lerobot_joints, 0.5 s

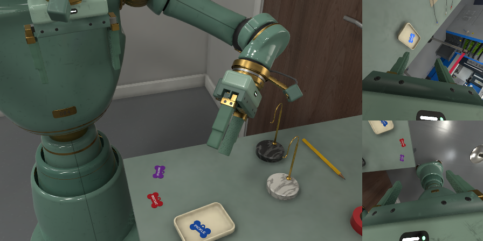R joints 128 6 -90 90 -100 114 -132, 410 39 268, 0 0 -100, 0 -100 0, 110. L joints 51 54 -26 108 109 -83 94, 555 239 146, 44 -60 -67, 39 -55 74, 64. Torso joints 273. Camera 978 -9 570, -74 30 -61, 38 92 0
{"right_j1.pos": 128.1, "right_j2.pos": 5.9, "right_j3.pos": -89.6, "right_j4.pos": 90.4, "right_j5.pos": -99.5, "right_j6.pos": 113.6, "right_j7.pos": -132.0, "right_grip.pos": 100, "left_j1.pos": 50.6, "left_j2.pos": 54.1, "left_j3.pos": -26.4, "left_j4.pos": 108.2, "left_j5.pos": 108.5, "left_j6.pos": -83.3, "left_j7.pos": 94.1, "left_grip.pos": 58, "t1.pos": 273.4}

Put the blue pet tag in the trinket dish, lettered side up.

{"right_j1.pos": 128.1, "right_j2.pos": 5.9, "right_j3.pos": -89.6, "right_j4.pos": 90.4, "right_j5.pos": -99.5, "right_j6.pos": 113.6, "right_j7.pos": -132.0, "right_grip.pos": 100, "left_j1.pos": 53.6, "left_j2.pos": 56.5, "left_j3.pos": -26.1, "left_j4.pos": 108.5, "left_j5.pos": 113.2, "left_j6.pos": -85.6, "left_j7.pos": 95.3, "left_grip.pos": 64, "t1.pos": 273.4}
